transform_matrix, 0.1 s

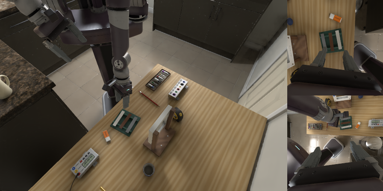R 334 -102 1195, 10 41 -91, 78 -59 -18, 94. L 445 30 935, 25 -15 -96, -87 -47 -16, 53. Camera 844 49 1541, -56 13 -82, 23 97 0
right matrix: 0.612 0.785 0.100 0.334 0.692 -0.592 0.412 -0.102 0.383 -0.183 -0.905 1.195; gripper: 0.094
left matrix: 0.422 -0.871 0.253 0.445 -0.872 -0.466 -0.149 0.030 0.247 -0.158 -0.956 0.935; gripper: 0.053

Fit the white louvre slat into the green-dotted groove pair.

right matrix: 0.612 0.785 0.100 0.334 0.692 -0.592 0.413 -0.102 0.383 -0.183 -0.905 1.195
left matrix: 0.583 -0.758 0.294 0.453 -0.736 -0.645 -0.204 0.013 0.344 -0.097 -0.934 0.908; gripper: 0.050
